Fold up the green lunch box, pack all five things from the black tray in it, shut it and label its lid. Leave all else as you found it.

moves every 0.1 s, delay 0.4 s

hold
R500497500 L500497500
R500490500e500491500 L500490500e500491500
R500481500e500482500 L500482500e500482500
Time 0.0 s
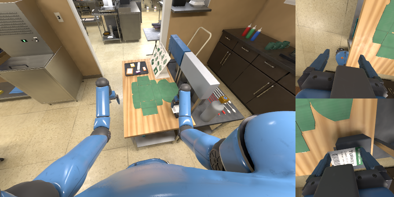C552 R569693376500600500598500519094e558646297 L429671366500600500598500520094e439637291

R500477499e500478500 L500477499e500478500
R500477499e500479500 L500477499e500479500
R500480499e500480500 L500480499e500480500
R500487500e500483499 L500487500e500484499
hold
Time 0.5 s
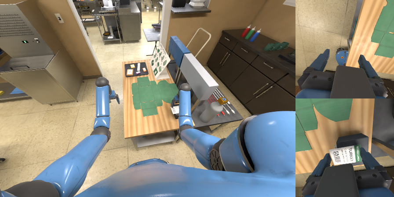C552 R569692376500600500598500519094e558647297 L429670366500600500598500520094e439638291

hold
hold
hold
hold
B500501499
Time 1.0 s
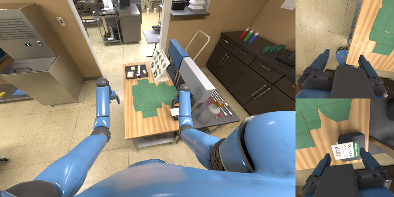C552 R569693376500600500598500519094e558646297 L429671366500600500598500520094e439636291

B500504496
B500508491
B500513485
B500519479
B500524474
B500528469
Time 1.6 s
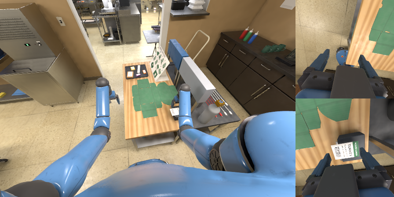C552 R569693376500600500598500519094e557646297 L428671366500600500598500520094e438637291

B500532463
B501537458
B501541454
B501545450
B502548445
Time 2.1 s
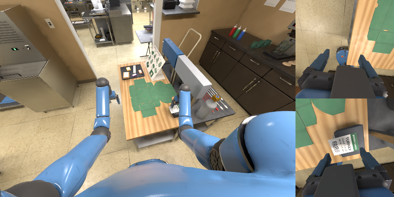C552 R569693376500600500598500519094e558646297 L428671366500600500598500520094e438637291

B502552441
B502555438
B502558435
B503560433
B503563430
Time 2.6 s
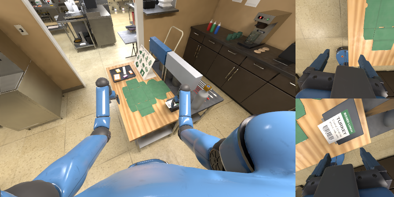C552 R569693376500600500598500519094e557646297 L428671366500600500598500519094e438637291

B503564428
B503565426
B503566425
B504567424
B504567424
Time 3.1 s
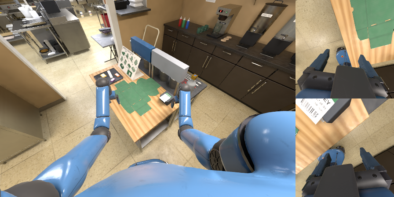C552 R569693376500600500598500519094e557646298 L428671366500600500598500520094e438637291

B503567424
B503567425
B503567425
B503565427
B503563429
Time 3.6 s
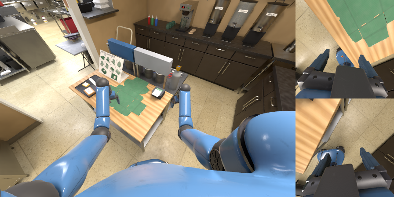C552 R569693376500600500598500519094e558646298 L428671366500600500598500520094e438637291

B503561431
B503559433
B502557436
B502554439
B502550443
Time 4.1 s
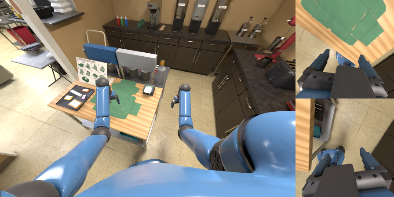C552 R569693376500600500598500519094e558646298 L429671366500600500598500520094e439637291

B501546447
B501543451
B501539456
B501535461
B500531466
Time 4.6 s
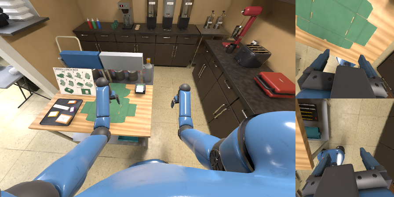C552 R569693376500600500598500519094e558646298 L429671366500600500598500520094e439637291

B500526471
B500521476
B500516481
B500512487
B500507493
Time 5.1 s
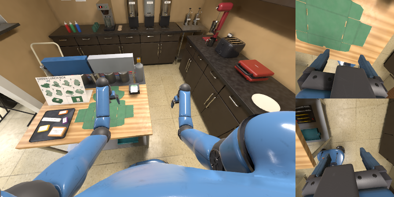C552 R569693376500600500598500519094e558646297 L429671366500600500598500520094e439637291

B500504497
B502508500
B506519501
B510531500
B514541500
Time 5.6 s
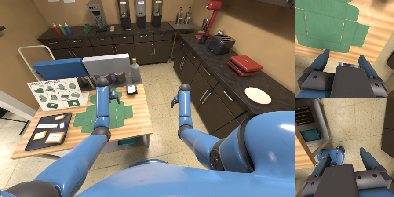C552 R569693376500600500598500519094e558646297 L429671366500600500598500520094e439637291

B517549501
B518555501
B519559500
B520560499
B520559500
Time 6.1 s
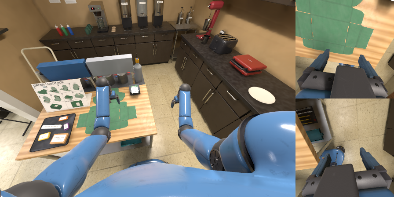C552 R568693376499600500598501519094e556646298 L428670366499600500598501519094e436637291

B518556500
B517551500
B515545500
B512536500
B508525500
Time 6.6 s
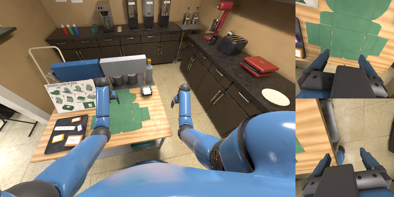C552 R569693376500600500598500519094e558646297 L429671366500600500598500520094e439637291

B504513500
hold
hold
hold
hold
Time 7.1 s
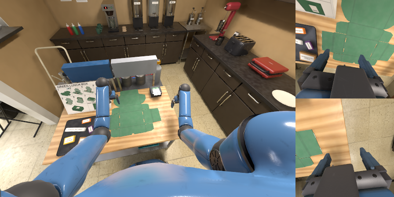C552 R570693375501600500598499519094e560646297 L429671366501600500598499520094e441637290

hold
hold
hold
hold
hold
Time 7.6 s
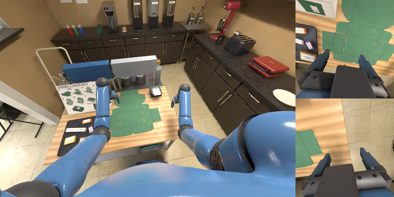C552 R568693376500600500598500519094e557646297 L428671366500600500598500519094e437637291

hold
R489505499 L493510495
R476510497500500501500 L485523490500500499500
R466515496 L479533486
R461518495500500501500 L476536484501500499500
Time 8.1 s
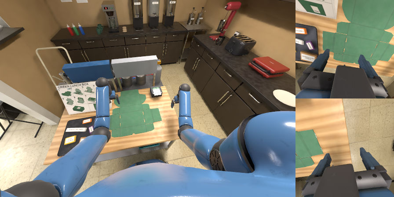C552 R569693376500600500598500519094e558646297 L428671366500600500598500520094e439637291

R459520494 L476539482501500498500
R459520494500501502500 L476539482
R460519495 L476539483500501499500
R460519496500500502500 L476539483
R460519496499500502500 L476538483501500499500
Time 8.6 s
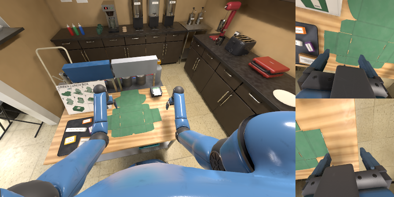C552 R556699374499600500598501519094e554648295 L421684361501600500598499519094e436641284

R462517495499500502500 L477536484501500499500
R472513496 L483527488
R483508498 L490516492
R492504499 L495508496
L499502499500500500500
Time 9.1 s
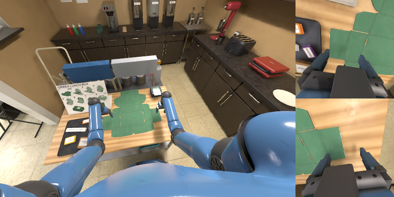C552 R533710371496600499598504518094e546648293 L407706351504600501598496519094e431645275

hold
hold
hold
hold
hold
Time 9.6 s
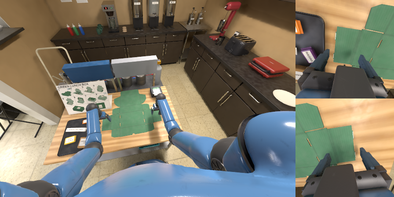C552 R524715370495600499598505518094e544648293 L402715347505600501598495519094e430646274

L500499499
hold
hold
hold
R497513501 L500514501
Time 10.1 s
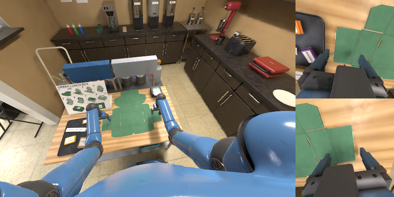C552 R524715370495600499598505518094e544648293 L402715347505600501598495519094e430646274

R495526501 L500527502
R496526501 L501527502
R496518501 L502519502
R494509499 L505510501
R494503497 L508502500
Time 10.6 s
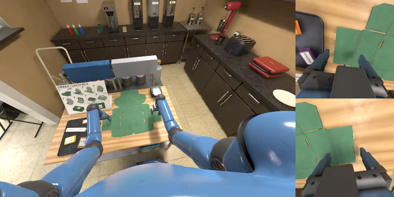C552 R523719371495600498598505518094e543648294 L402719348505600501598495519094e429646274

R501501492 L513502494
R510501487500500501500 L517502488
R518501482 L521502481
R523501479 L525502476
R524502477 L527502474500499498500
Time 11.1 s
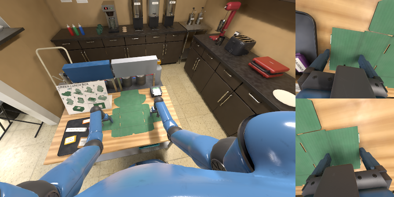C552 R521725370495600499598505519094e542646296 L404725348504600501598496518094e429645277

R524502478499500501500 L527502474
R521502480 L523502478
R516500484499500500500 L519500482499499499496
R510491489500499500500 L511491489
R503481494500496500500 L507481497
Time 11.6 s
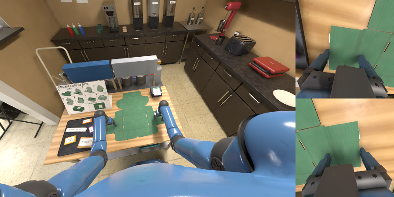C552 R531725361495600500598505519094e547652285 L415725338504600502598496518094e436651264

R494483493500490500500 L519483504
R485492487501484500500 L536490508500500500500
R477498483500481501500 L550495510500501499500
R469504479498479504500 L563501513500502496500
R503507504498503502500 L494508501500500498500 B500500500
